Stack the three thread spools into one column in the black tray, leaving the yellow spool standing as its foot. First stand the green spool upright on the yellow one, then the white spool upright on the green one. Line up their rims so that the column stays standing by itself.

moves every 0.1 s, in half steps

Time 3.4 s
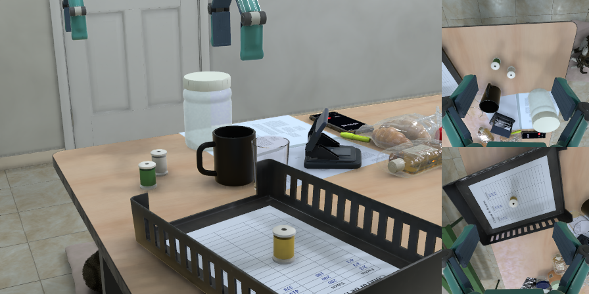C518 R501531441500600500467500595096e435475411 L433537525500600500467500595096e364457528

R498498499500500500462 L498498499
R493502508500498500500 L488498505
R486512523501494498500 L472498516
R476524543503488497500 L452496531
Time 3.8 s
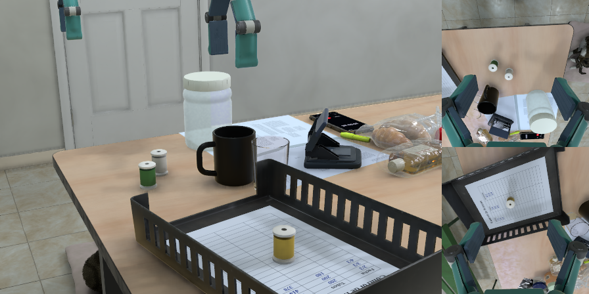C518 R499534445500600500464500593078e434474412 L429537527500600500467500595096e361456528

R465534562503484497500 L432496541
R459542575503480497500 L433496537
R456546578504480495500 L448498529
R458548579504480495500 L471498518
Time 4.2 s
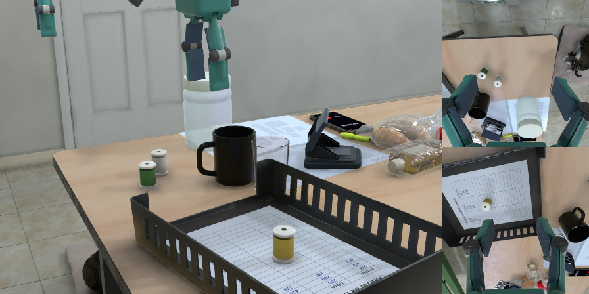C518 R490543461503600503451499587058e432472416 L417537535501600500467501595096e349455530

R458548579504478495500
R457548581506478496500
R455548580506478496500
R456548578503478497500 L498498499
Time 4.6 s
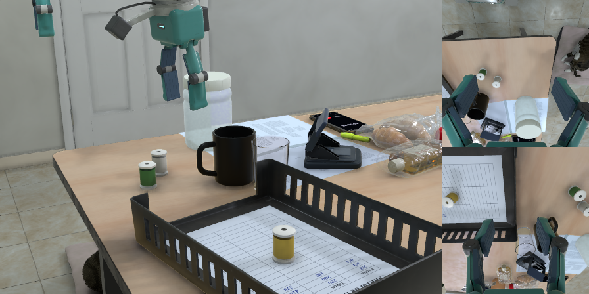C518 R481555478506600506437499578058e430472424 L416536535500600500467500595096e348455530

R455548580503480497500
R457546581506480496500
R457546581506478496500
R456548578506478496500
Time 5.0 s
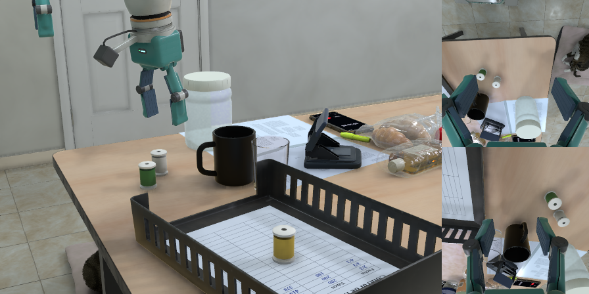C518 R473564493507599509427499568058e430476435 L416537535500600500467500595096e348455530

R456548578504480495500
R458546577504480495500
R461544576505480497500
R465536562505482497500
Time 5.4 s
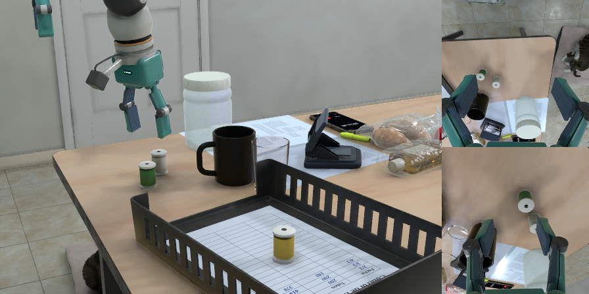C518 R462576512508599513417499555058e428483448 L416537535500600500467500595096e348455530

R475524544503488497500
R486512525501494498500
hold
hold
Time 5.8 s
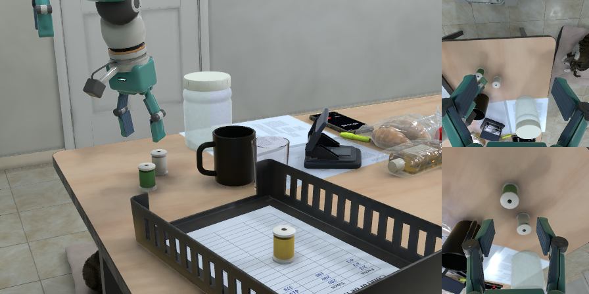C518 R460579517509599514414500551058e427486453 L416537535500600500467500595096e348455530

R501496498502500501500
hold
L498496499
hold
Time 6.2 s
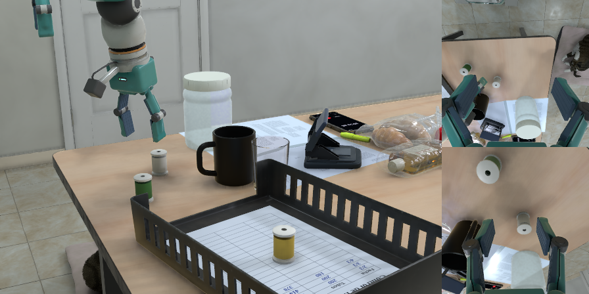C518 R460579517509599515414500551058e427485452 L416536535500600500467500595096e348455530

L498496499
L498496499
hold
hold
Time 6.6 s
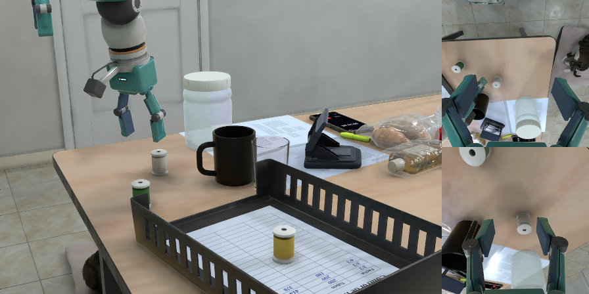C518 R460579517509599515414500551058e427485452 L416536535500600500467500595096e348455530

R499498485497502501500
R500500466495506503500
R502502442492512506500
R501506425489516509500
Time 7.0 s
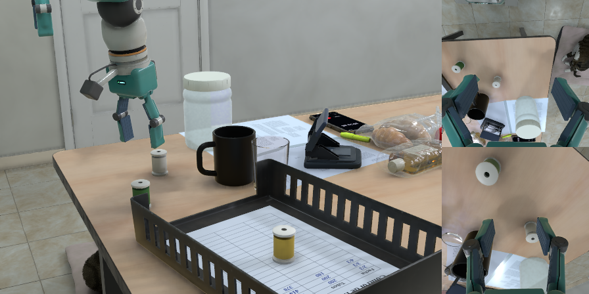C518 R460579508506599510418500557058e428484449 L416536535500600500467500595096e348455530

R501514418486516510500
R501520425487514508500
R502524448489512507500
R500522473492508504500
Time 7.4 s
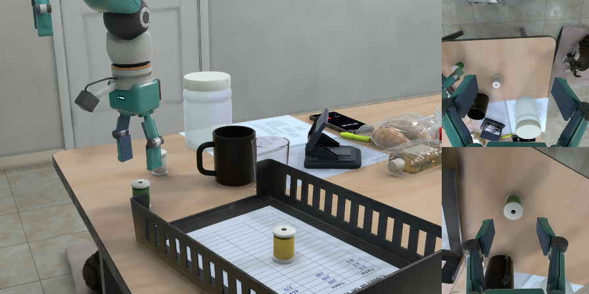C518 R461584494501600501424500565058e431483443 L416536535500600500467500595096e348455530

R499514489495504503500
hold
hold
hold
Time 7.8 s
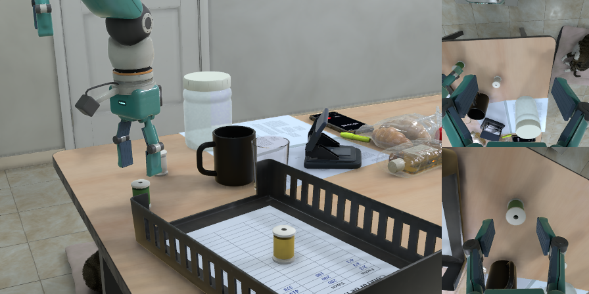C518 R461586493500600500424500565058e432484443 L416536535500600500467500595096e348455530

hold
hold
R497494501
hold
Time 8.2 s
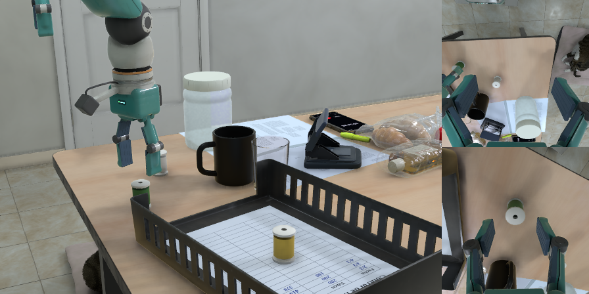C518 R461585494500600500424500565058e432484443 L416536535500600500467500595096e348455530

hold
hold
R501514498
R501534498
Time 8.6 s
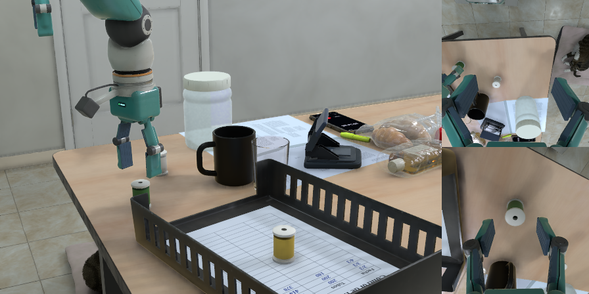C518 R461586493500600500424500565058e432484444 L416536535500600500467500595096e348455530

R501552498
R500560500500500500486
R500552500
R500536500
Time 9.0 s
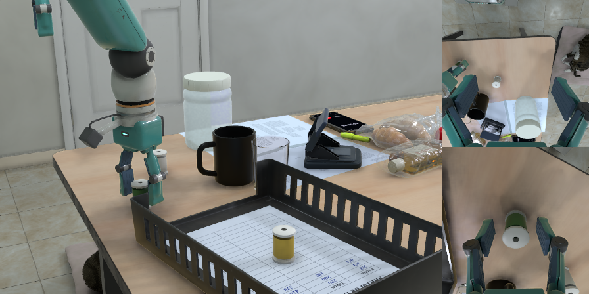C518 R461600493500600500424500565055e436492447 L416536535500600500467500595096e348455530

R498516499
hold
hold
R500498500501500498460
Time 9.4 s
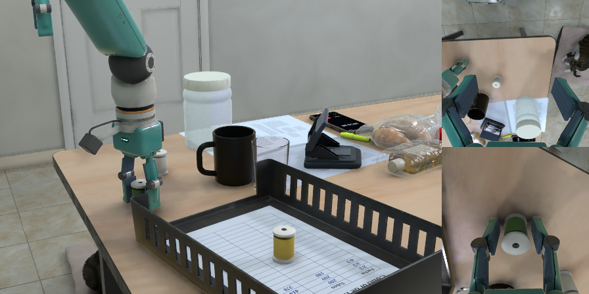C518 R461601493500600500424500566043e436493447 L416536535500600500467500595096e348455530

R500498500500500500460
R500496500500500500461
hold
hold
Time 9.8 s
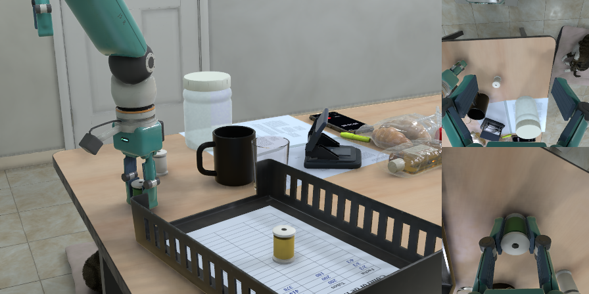C518 R461601493500600500425500566028e436493447 L416536535500600500467500595096e348455530

R498498499
hold
hold
R500478500
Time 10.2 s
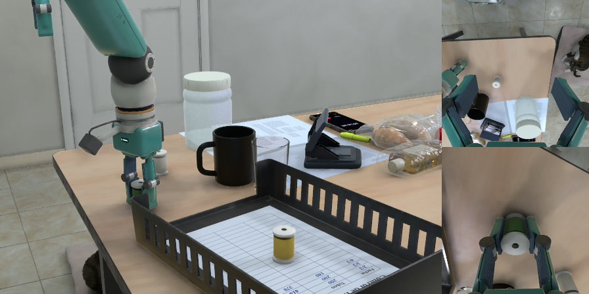C518 R461601493500600500425500566028e436493447 L416536535500600500467500595096e348455530

R501454498
R507426492
R519410481
R539414464
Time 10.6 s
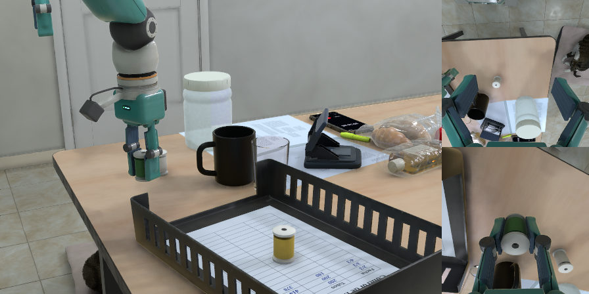C518 R464585491501600500424500565028e433485442 L416536535500600500467500595096e348455530

R557430447
R570444439
R574454434
R575460432
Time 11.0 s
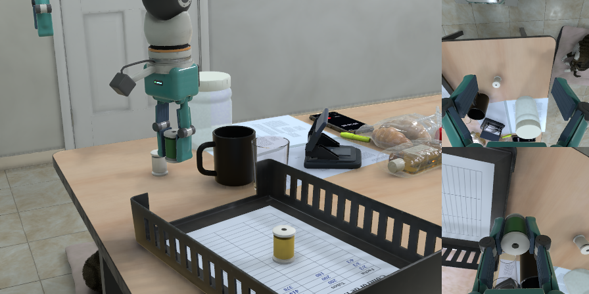C518 R477575479500600500424500566028e436481431 L416536535500600500467500595096e348455530

R577464430
R580476429
R580488427
R580500427
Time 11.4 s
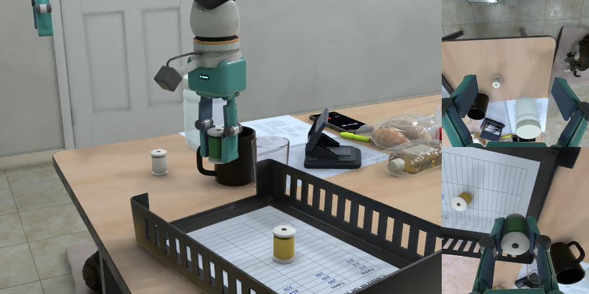C518 R497570462500600500424500566028e441484423 L416536535500600500467500595096e348455530

R580508429
R577512430
R572512435
R557508449
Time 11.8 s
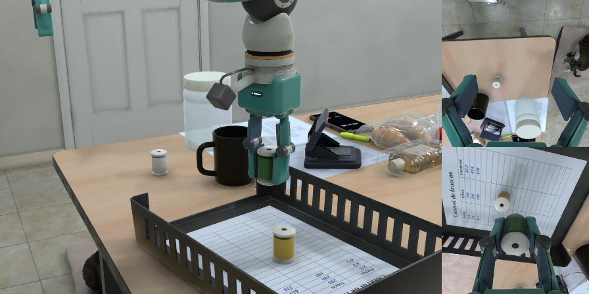C518 R513573447500600500424499566028e449495418 L416536535500600500467500595096e348455530

R536504466
R518500485
hold
R498496499
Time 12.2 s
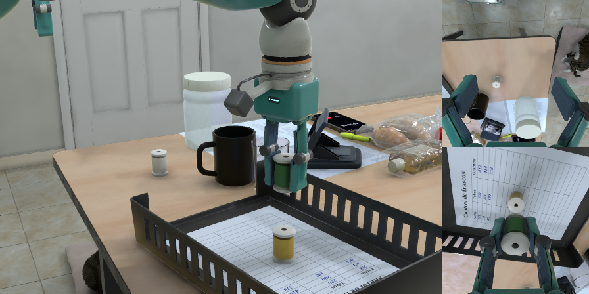C518 R517573444500600500424500566028e451500418 L416536535500600500467500595096e348455530

hold
R498500499
R497514501
R497530501
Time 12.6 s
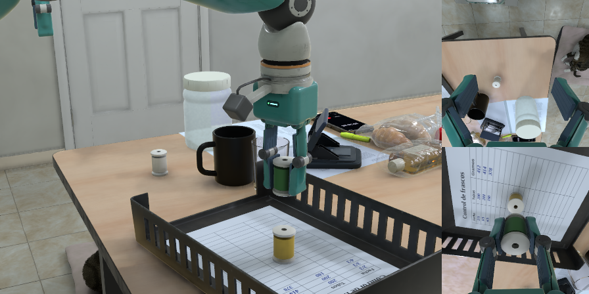C518 R516574444500600500424500566028e451500418 L416536535500600500467500595096e348455530

R498546499
R498554499
R498546499
R498530499
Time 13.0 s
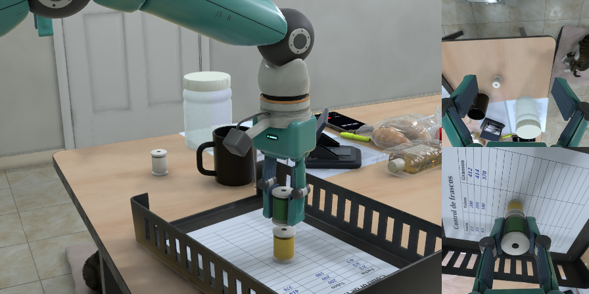C518 R516586444500600500424500566028e453505418 L416536535500600500467500595096e348455530

R500514500
R498506499500500500521
hold
hold
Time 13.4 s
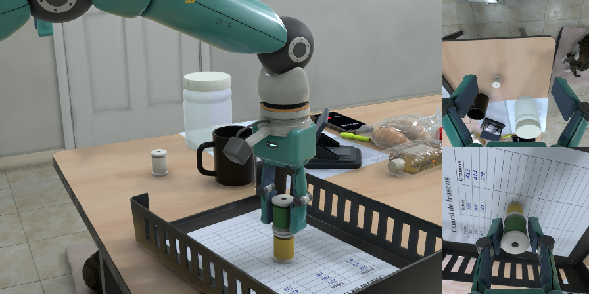C518 R516588444500600500425500566035e453506418 L416536535500600500467500595096e348455530

R500496500
hold
hold
hold
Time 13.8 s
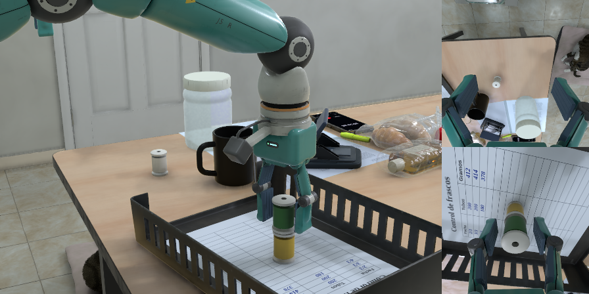C518 R516588444500600500424500566050e453506418 L416536535500600500467500595096e348455530

hold
R498476499500500500508
R498452499
R497422503503496499500
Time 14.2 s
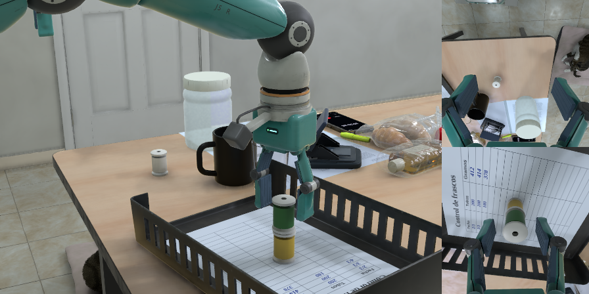C518 R516581444500600500424500565058e453503418 L416536535500600500467500595096e348455530

R491406508507492498500
R470412528509490497500
R449432548510488495500
R432460566510486495500
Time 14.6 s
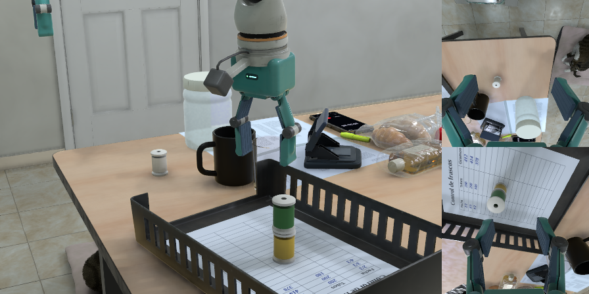C518 R509565452503600507419499559058e446489416 L416536535500600500467500595096e348455530

R423484574510486495500
R418498577510486495500
R418498577512486495500
R420498577512486495500
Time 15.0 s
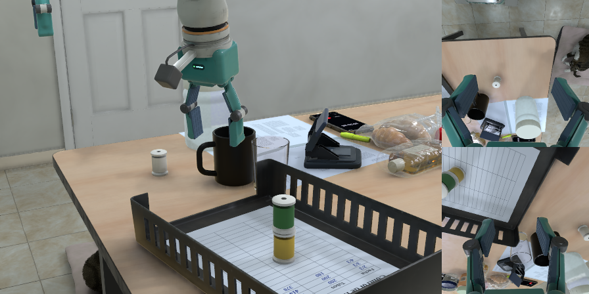C518 R493564466506599514414498551058e437478418 L416536535500600500467500595096e348455530

R423502580511486497500
R430508585511486497500
R439514590512488495500
R452524596510486495500
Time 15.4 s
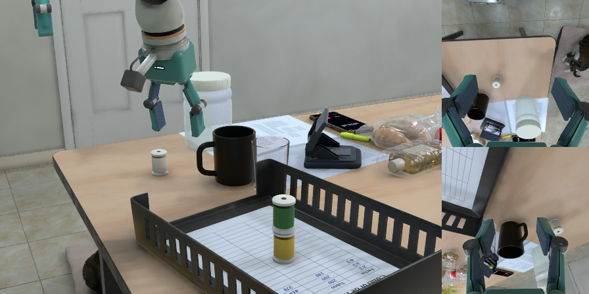C518 R477567487508597524409497541058e432474425 L416536535500600500467500595096e348455530

R465532600510486495500
R472536600512486495500
R476536599512486495500
R476536599512486495500
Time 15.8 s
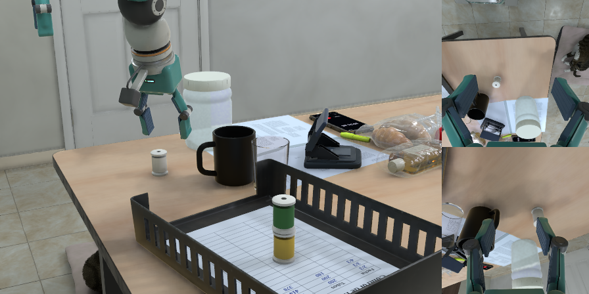C518 R471576509508595532405498530058e433481438 L416536535500600500467500595096e348455530

R475536601512486495500
R476536599513488494500
R479534592512488495500
R483524570509490497500
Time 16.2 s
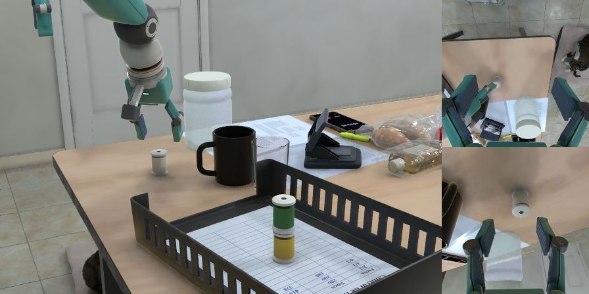C518 R466583528508592539402499522058e432491452 L416536535500600500467500595096e348455530

R488514549506494496500
R494506523503496497500
hold
hold
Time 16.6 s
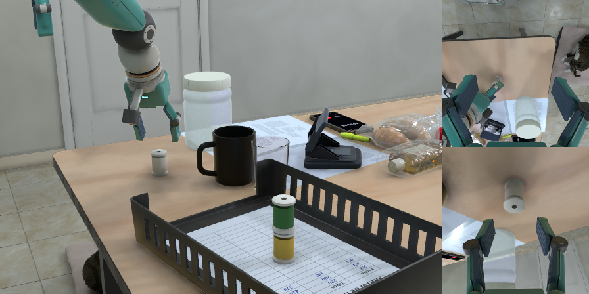C518 R465585534508591541402500519058e431495456 L416536535500600500467500595096e348455530

hold
R500496500
hold
R500506500
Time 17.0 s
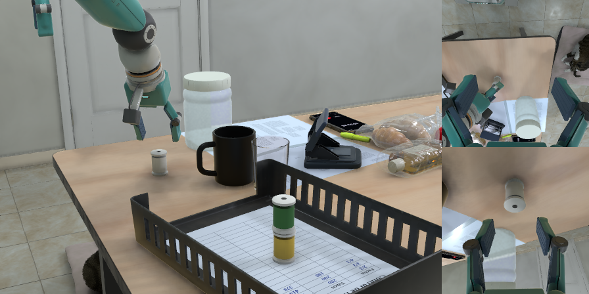C518 R465585534508591542402500519058e431495456 L416536535500600500467500595096e348455530

R500522500
R500540500
R500552500
R498554499500502500486
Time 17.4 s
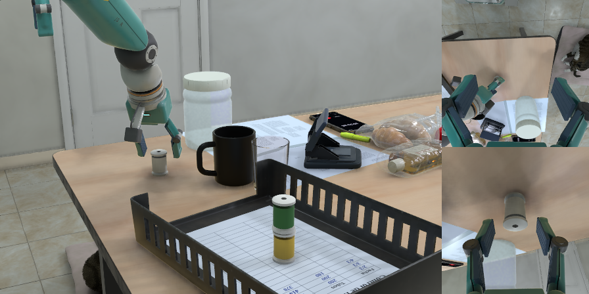C518 R465595534508591541402500519058e432500458 L416536535500600500467500595096e348455530

R500542500
R500524500
R498508499
hold
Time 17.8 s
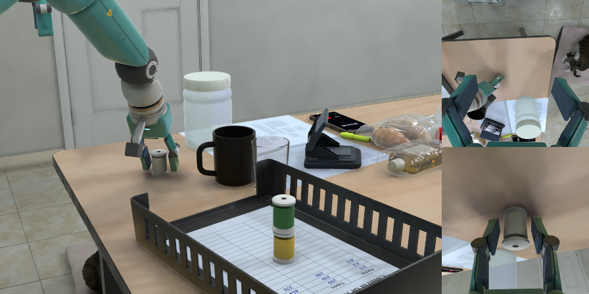C518 R465600534508591541402500520044e433504459 L416536535500600500467500595096e348455530

hold
R500496500500500500460
R500498500500500500460
R500498500500500500460
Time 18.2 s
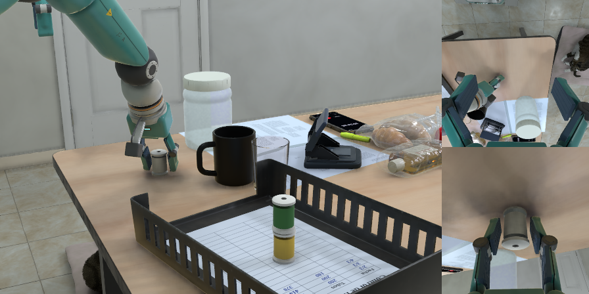C518 R465600534508591541402500520040e433504459 L416536535500600500467500595096e348455530

R498498499500500500460
hold
hold
hold
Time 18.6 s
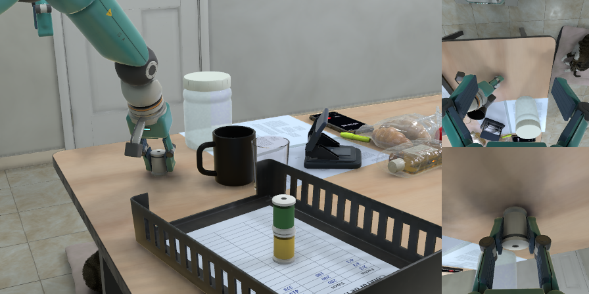C518 R465600534508591541402500520029e433504459 L416536535500600500467500595096e348455530

hold
hold
hold
R501476498
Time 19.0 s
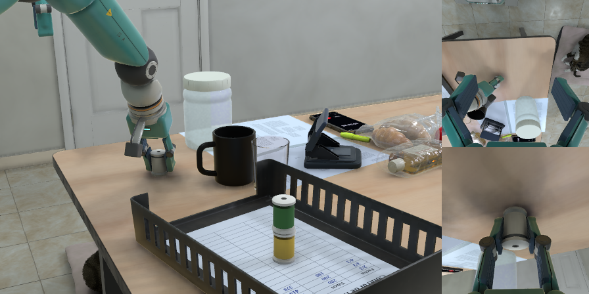C518 R465600534508591541402500520029e433504459 L416536535500600500467500595096e348455530

R504452495
R511428480
R519416460
R534418440
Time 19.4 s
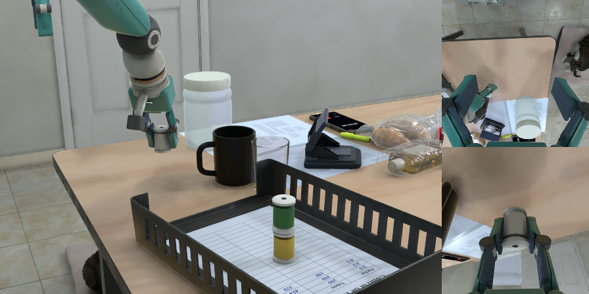C518 R468584528508590542402500520029e433494453 L416536535500600500467500595096e348455530

R543432426
R548446417
R549454413
R551460409
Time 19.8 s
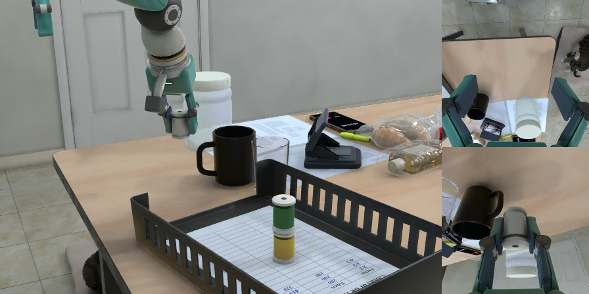C518 R478574513508590542402500519029e436485439 L416536535500600500467500595096e348455530

R553466408
R554472406
R554478406
R554482404
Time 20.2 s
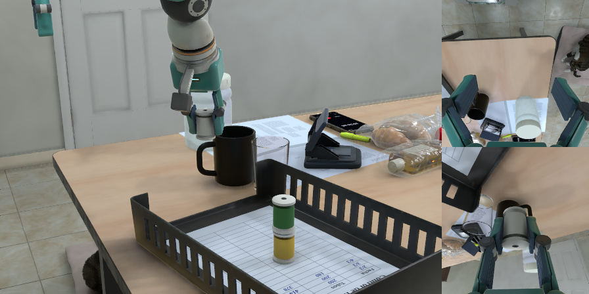C518 R491568490508590542402500519029e438481425 L416536535500600500467500595096e348455530

R554486404
R554490404
R554494404
R556498405
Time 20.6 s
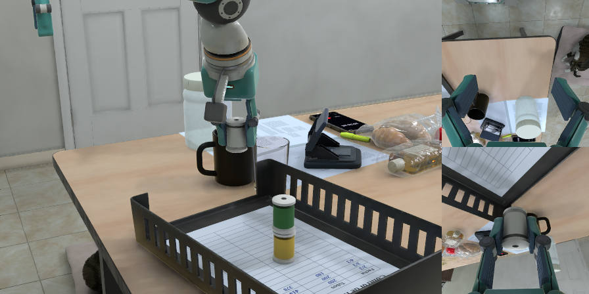C518 R501567471508590542402499519029e442482413 L416536535500600500467500595096e348455530

R554502404
R554504406
R549502413
R539502433
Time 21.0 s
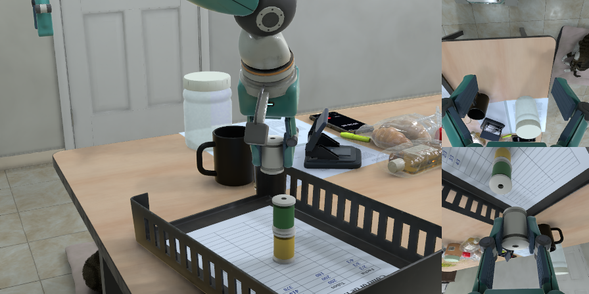C518 R514568449508590542402499519029e446488404 L416536535500600500467500595096e348455530

R526500454
R512498477
hold
hold
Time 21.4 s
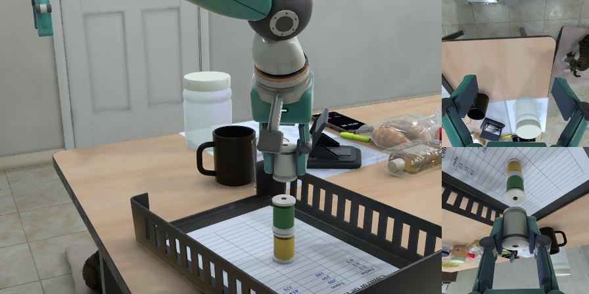C518 R517568445508591542402500519029e447490402 L416536535500600500467500595096e348455530

hold
R499512502501498498500
R497528501499498497500
R497532501
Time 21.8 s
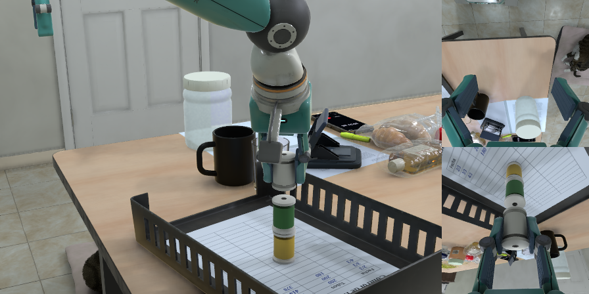C518 R516572445508591541402501518029e448491402 L416536535500600500467500595096e348455530

R498524499
R498516499
R498508499500500500521
hold
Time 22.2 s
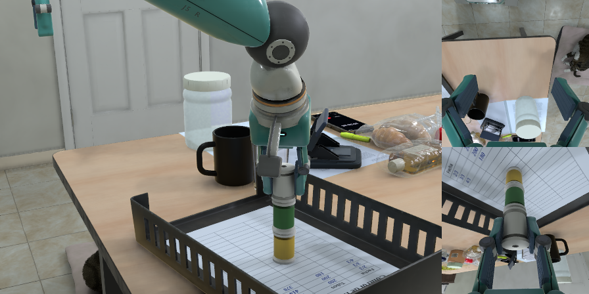C518 R516576445508591541402501518029e449493402 L416536535500600500467500595096e348455530

hold
hold
hold
hold
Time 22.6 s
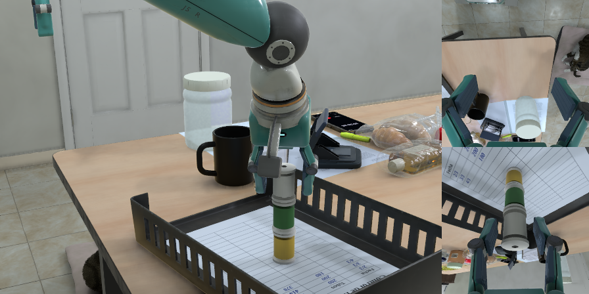C518 R516576445508591541402501519050e449493402 L416536535500600500467500595096e348455530

hold
hold
R500480500
R499462497500500500508
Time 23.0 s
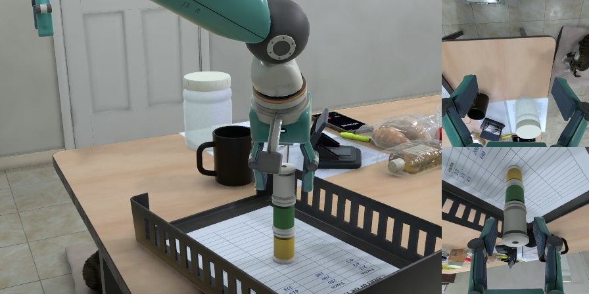C518 R517573445509591541402501519050e448493402 L416536535500600500467500595096e348455530

R497440489
R493428477
R492428460
R489438448
